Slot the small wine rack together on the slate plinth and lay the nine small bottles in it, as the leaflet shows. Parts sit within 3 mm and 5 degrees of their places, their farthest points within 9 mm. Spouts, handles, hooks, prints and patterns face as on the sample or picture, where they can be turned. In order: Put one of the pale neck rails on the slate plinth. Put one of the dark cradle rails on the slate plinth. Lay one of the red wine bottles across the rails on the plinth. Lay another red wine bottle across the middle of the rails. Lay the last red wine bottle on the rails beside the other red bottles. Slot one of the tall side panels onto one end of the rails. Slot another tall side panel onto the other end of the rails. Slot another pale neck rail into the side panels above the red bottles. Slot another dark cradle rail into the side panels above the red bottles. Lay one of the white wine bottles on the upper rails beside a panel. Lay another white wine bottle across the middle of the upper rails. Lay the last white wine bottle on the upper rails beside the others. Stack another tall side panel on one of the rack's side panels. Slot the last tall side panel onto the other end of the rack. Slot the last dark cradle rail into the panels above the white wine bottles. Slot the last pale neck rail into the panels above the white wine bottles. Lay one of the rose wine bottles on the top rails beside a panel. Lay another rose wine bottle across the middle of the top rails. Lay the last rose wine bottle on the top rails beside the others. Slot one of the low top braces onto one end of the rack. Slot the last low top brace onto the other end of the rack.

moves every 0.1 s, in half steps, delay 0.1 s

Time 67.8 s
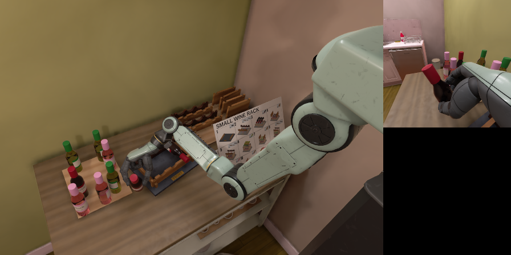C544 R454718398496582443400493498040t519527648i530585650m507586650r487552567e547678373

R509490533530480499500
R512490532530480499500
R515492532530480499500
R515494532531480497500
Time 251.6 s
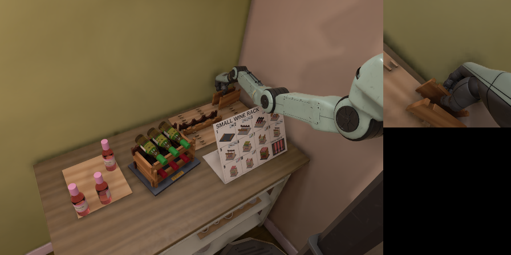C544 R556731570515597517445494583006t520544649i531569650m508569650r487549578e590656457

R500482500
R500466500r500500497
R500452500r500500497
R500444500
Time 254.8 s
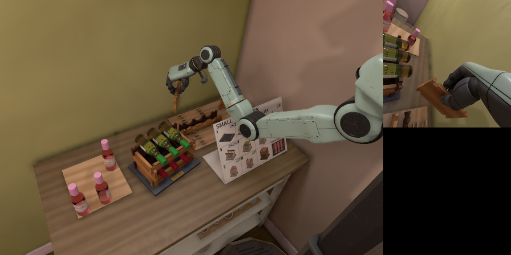C544 R487683500495597522400494504006t520544649i531569650m508569650r486551568e567671434

R444482413500474500500
R445486409500472500500
R450490408499472501500
R456494406500472503500
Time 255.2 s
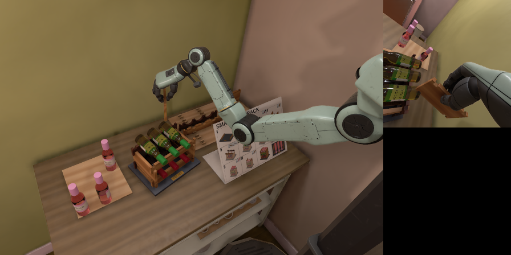C544 R474679480491597522402495483006t520544649i531569650m509568650r486552568e560671428

R463496402501472501500
R470496398501472501500
R474496397500474503500
R479496398499474501500
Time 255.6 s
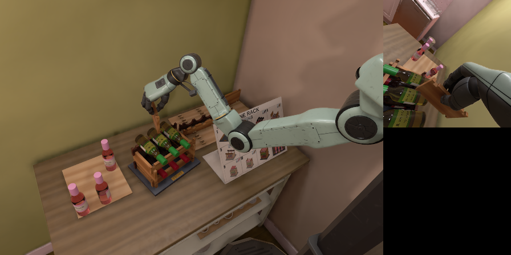C544 R466678458485597520408494462006t520544649i531569650m509568650r486552568e556673420

R481498398500472500500
R483502397500470500500
R486506400500470500500
R491516415500470500500
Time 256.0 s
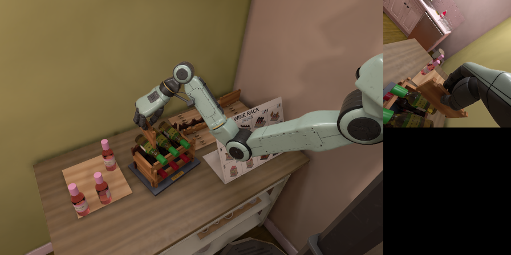C544 R462678434481597517418494443006t520544649i531569650m509568650r486552568e553676412

R495528432499472499500
R499536457499480499500
R502536482499490499500
R503534495
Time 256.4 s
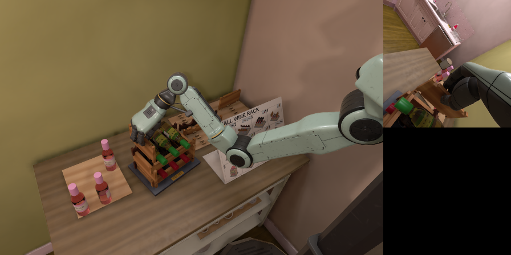C544 R461685421479597514430495429006t520544649i531569650m509568650r486552568e553678406

R501528499
R500516500499500501500
Rt502524491m498485492
hold
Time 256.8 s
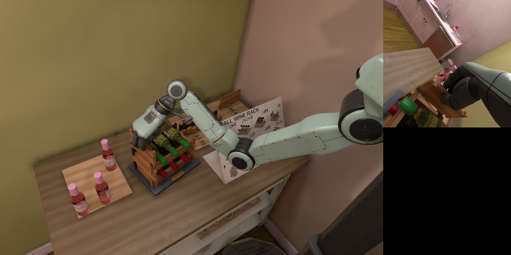C544 R461690421479597513430494429006t520544649i531569650m509568650r486552568e555680405

hold
R500502500503498500500
R500504500
R499506499503500500500
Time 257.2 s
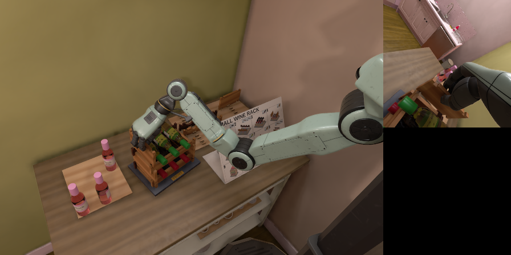C544 R461690421479597513431495428006t520544649i531569650m507568650r486552568e555680404

R500508500
R500510500
R500510500
hold
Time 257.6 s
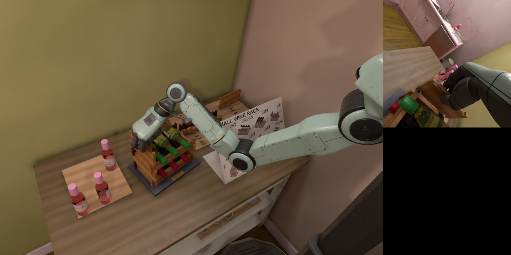C544 R460692421479597514431495428006t520544649i531569650m507568650r486552568e556681404

R501506501
hold
hold
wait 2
R503504500500498500500
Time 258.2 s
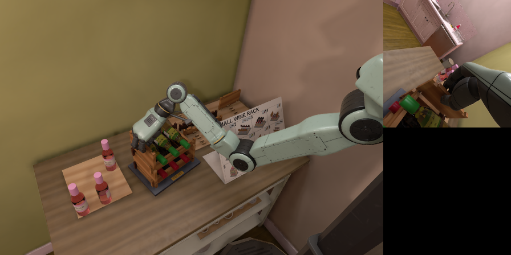C544 R461693421478597514431495428006t520544649i531569650m507568650r486552568e556681404

R503508500
R500510500501498499500
R500512500
R500512500
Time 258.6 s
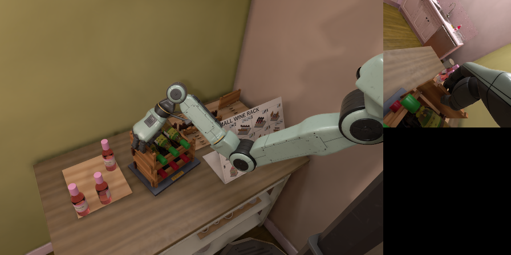C544 R461694421479597515432496427006t520544649i531569650m507568650r486552568e556681404

R500512500
R500510500
R500512500
R500514500
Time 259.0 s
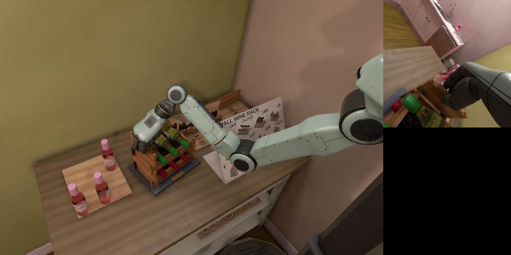C544 R461695421478597515432496427006t520544649i531569650m507568650r486552568e556682404

R501512499
R500508500
hold
R500504500
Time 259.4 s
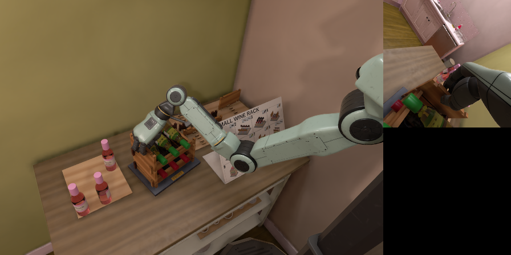C544 R461697421479597514432496427006t520544649i531569650m507568650r486552568e557682403

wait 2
R499504499
Rt501518494i498491497m500488494
Rt500506498i499497499m500496498
R499502499t500499500i500501500m499500500
Rm499501500
Ri500501500m500501500
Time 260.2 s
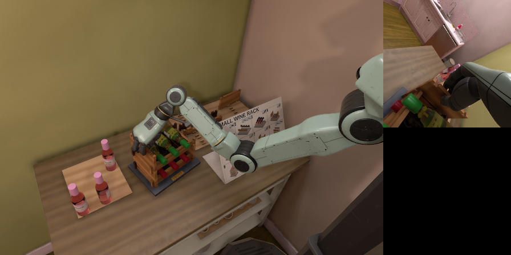C544 R461697421479597515432496427009t519541649i531570650m507569650r486552568e557682403

Rt500500499i500501500m500501500
Rt500498500i500503500m500503500
Rt500493500i500507500m500508500r500499503
Rt500493500m501506500r500499506
Rt500496500i500503500r500499506
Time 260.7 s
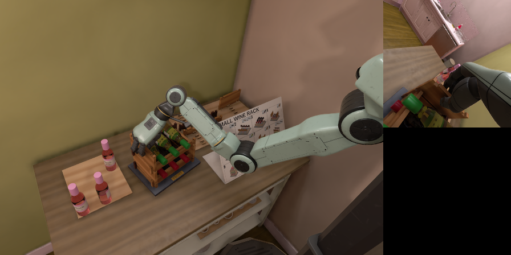C544 R461697421479597515432496427018t519537649i531575650m507575650r486551569e557682403

R500498500r500499507
R500490500t500501500i500499500r500499506e500490500
R500474500r501498505e500476500
R500458500e499464501
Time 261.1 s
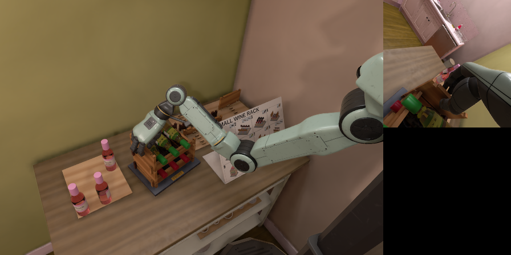C544 R460695421479597515432496427022t519535649i531576650m508576650r486549578e557682403

R500450500e497458503
R500452500e499458501
R500460500e500460500
R501464501e501462499
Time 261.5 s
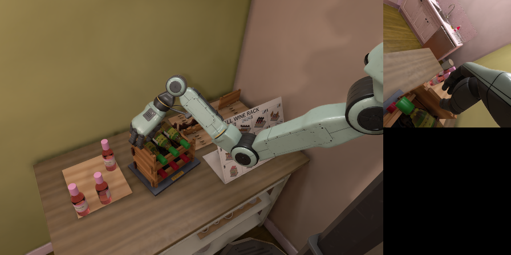C544 R460685421479597515432496427022t519535649i531576650m508576650r487548579e556673403

R501462501e501462499
R500466500e503464497
R500480500e506470497
hold
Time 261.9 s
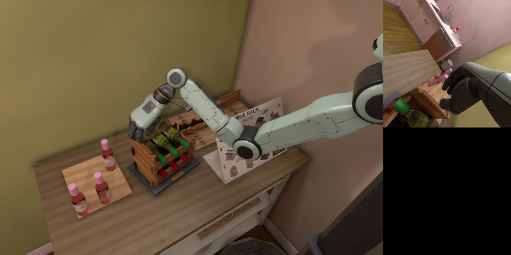C544 R460677421479597515432496427022t519535649i531576650m508576650r487548579e556664403

R500500500
hold
hold
hold
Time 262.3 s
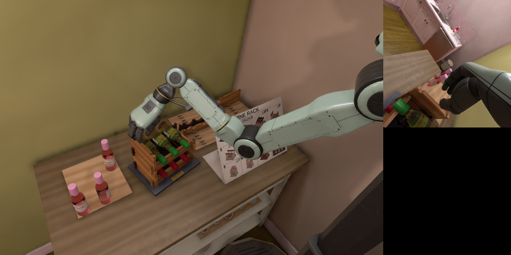C544 R460677421479597515432496427022t519535649i531576650m508576650r487548579e557662403

R509502513500504500500
R521506529500510500500
R534512550500516500500
R545518565501522499500
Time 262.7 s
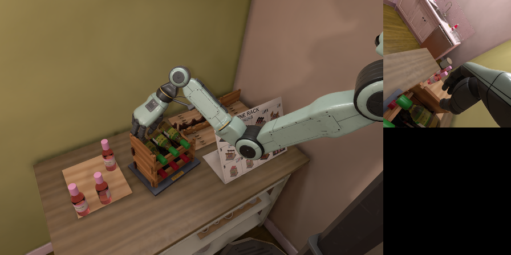C544 R463678425480597516428496431022t519535649i531576650m508576650r487548579e559663404

R551520575501526499500
R555520579501526499500
R555520582503526497500
R555522582503526497500
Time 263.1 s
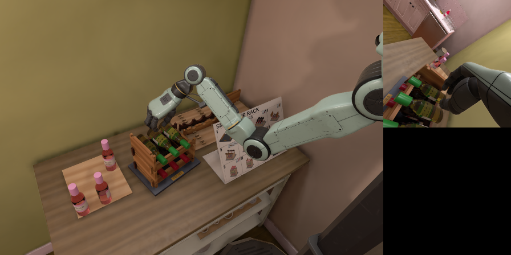C544 R475683442484597520416497446022t519535649i531576650m508576650r487548579e567667406

R556520581501528499500
R556520581503528497500
R555520579503528497500
R555520580503528497500
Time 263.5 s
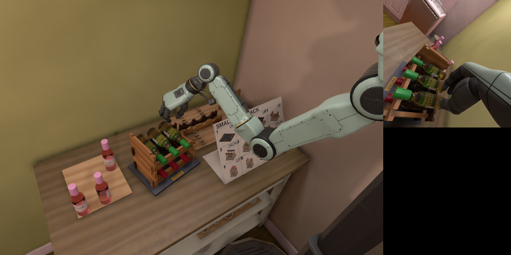C544 R488687461490597524406499465022t519535649i531576650m508576650r487548579e575670409

R556520581503526497500
R556520581503526497500
R556520581503528500500
R556520581503528500500
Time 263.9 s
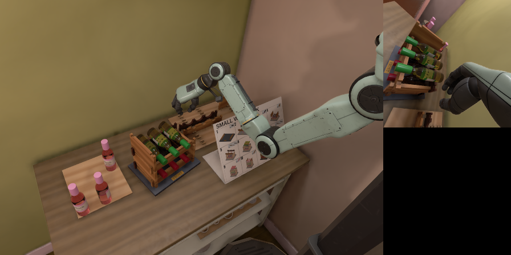C544 R501692479496596526401500485022t519535649i531576650m508576650r487548579e581671412

R558520580504528499500
R557520578504526499500
R558520580504526499500
R558518580504528499500
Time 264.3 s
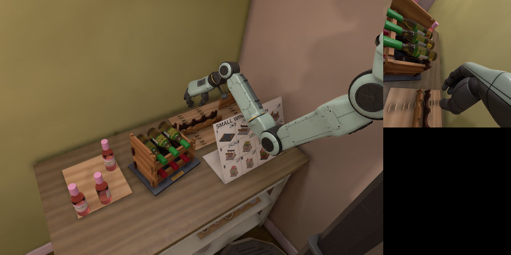C544 R514697497502596528400501507022t519535649i531576650m508576650r487548579e586671416

R558518580504528499500
R558518580504528499500
R558520580504526499500
R558520580504526499500
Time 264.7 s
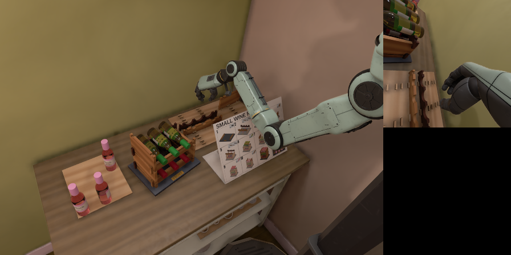C544 R528701516509595529404501528022t519535649i531576650m508576650r487548579e589670421

R558518580506528500500
R559520578506528500500
R558520577506526500500
R558520577506526500500
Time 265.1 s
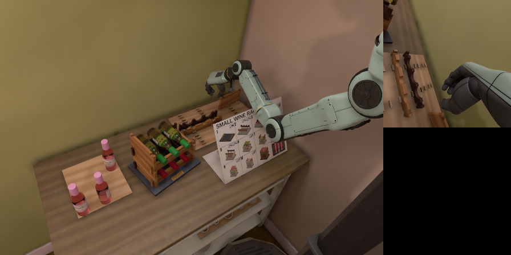C544 R542706533515595529412500547022t519535649i531576650m508576650r487548579e592666427

R559522578506528500500
R559524578506530500500
R560526575507530502500
R556528571507528502500
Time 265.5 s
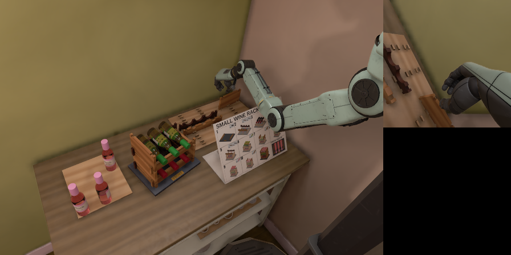C544 R556711551521594527425498566022t519535649i531576650m508576650r487548579e594661435

R546530558507526502500
R536530546506522500500
R517528525503512500500
R501522507503504500500
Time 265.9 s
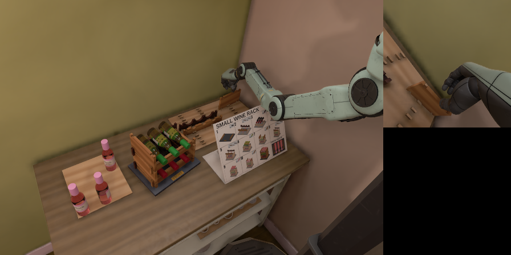C544 R566718563525593526438495578022t519535649i531576650m508576650r487548579e595654444

R497516497
R499504499
hold
hold
